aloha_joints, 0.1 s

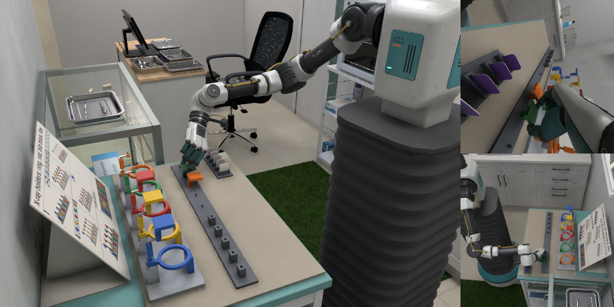R joints 2 50 89 89 -57 -105, 470 -425 58, 58 -8 -81, 16 99 2, 21, tips 15 21 124, 15 69 126, 7 45 63, -10 41 57, -22 41 51. Torso joints 448. Base. Camera 916 563 686, -46 -75 -48, -85 53 -1
[0.040, 0.864, 1.545, 1.551, -1.002, -1.839, 0.21, 0.015, 0.021, 0.124, 0.015, 0.069, 0.126, 0.007, 0.045, 0.063, -0.010, 0.041, 0.057, -0.022, 0.041, 0.051, 0.448, 0.000, 0.000, 0.000]

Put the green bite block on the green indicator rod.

[0.034, 0.886, 1.571, 1.556, -1.000, -1.812, 0.06, 0.017, 0.036, 0.121, 0.017, 0.056, 0.122, 0.007, 0.045, 0.062, -0.010, 0.041, 0.057, -0.021, 0.041, 0.051, 0.448, 0.000, 0.000, 0.000]
